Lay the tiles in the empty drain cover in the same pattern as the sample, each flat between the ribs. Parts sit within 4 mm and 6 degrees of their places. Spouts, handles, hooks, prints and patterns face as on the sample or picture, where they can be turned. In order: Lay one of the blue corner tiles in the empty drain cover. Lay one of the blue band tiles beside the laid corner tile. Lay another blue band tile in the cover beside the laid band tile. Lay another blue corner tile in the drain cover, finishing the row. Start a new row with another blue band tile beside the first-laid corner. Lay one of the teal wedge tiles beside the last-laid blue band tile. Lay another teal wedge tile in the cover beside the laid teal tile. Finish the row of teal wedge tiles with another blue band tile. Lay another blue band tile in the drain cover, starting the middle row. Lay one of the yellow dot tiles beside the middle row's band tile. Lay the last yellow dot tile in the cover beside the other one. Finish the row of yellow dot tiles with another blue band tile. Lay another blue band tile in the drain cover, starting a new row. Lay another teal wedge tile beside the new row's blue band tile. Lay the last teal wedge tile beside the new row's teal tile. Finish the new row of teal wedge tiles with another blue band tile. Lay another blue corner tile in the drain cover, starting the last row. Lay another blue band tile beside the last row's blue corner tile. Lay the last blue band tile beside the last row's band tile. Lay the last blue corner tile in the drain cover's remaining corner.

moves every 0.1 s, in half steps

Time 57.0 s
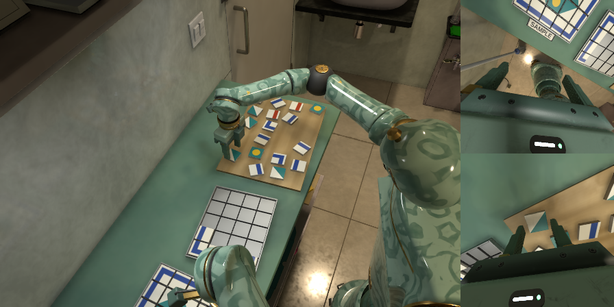C549 R480729455500600500556500583052e550676476 L483681307498600501517500599110e523641248

R502518499
R502514501
R500510500
hold
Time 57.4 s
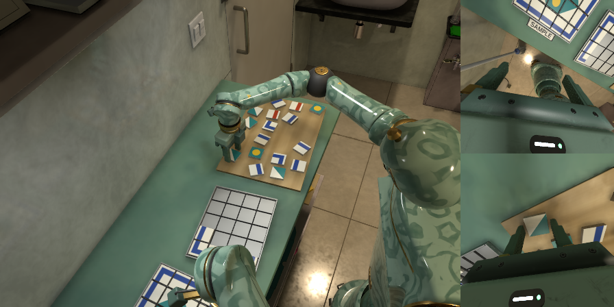C549 R480732455499600500556501583052e551678476 L483681307498600501517500599110e523641248

hold
R502500501500500500487
hold
hold
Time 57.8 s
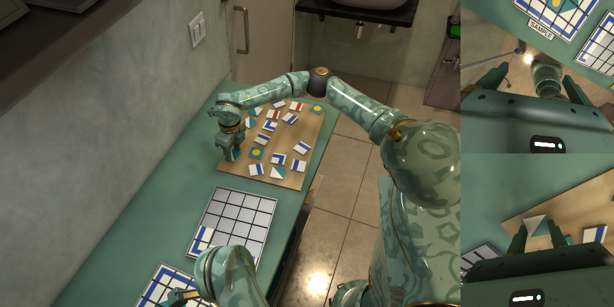C549 R480733455499600500556501583043e551678476 L483681307498600501517500599110e523641248

hold
R500500500500500500496
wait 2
R502486499
R501474496
R498468477500498500500
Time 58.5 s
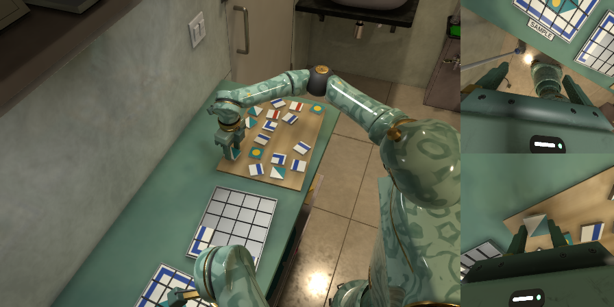C549 R480730455499600500556501583043e551677476 L483681307498600501517500599110e523641248

R495468453500496500500
R490474425500492500500
R487480405500490500500
R485486396500490500500
